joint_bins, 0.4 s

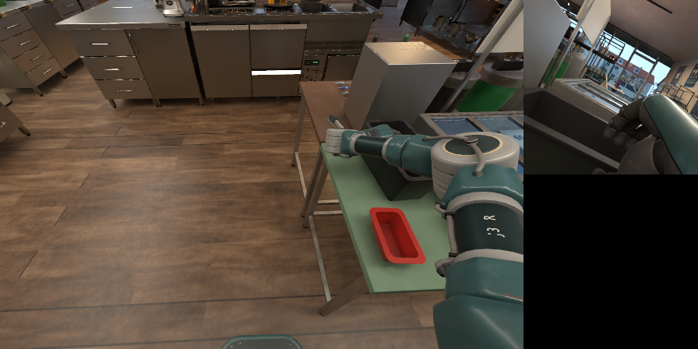R joints 87 36 -120 64 -151 95 -49, 676 -446 168, 24 -63 -74, 4 -76 65, 36, tips 15 21 124, 21 72 125, 4 72 125, -12 73 122, -28 75 109. Torso joints 704. Base. Head -2 49. Camera 133 -7 643, 66 -2 -75, -3 -100 0

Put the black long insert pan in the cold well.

125 127 128 123 127 124 129 96 128 128 128 128 128 128 128 128 128 128 128 128 128 128 128 128 128 128 128 128 128
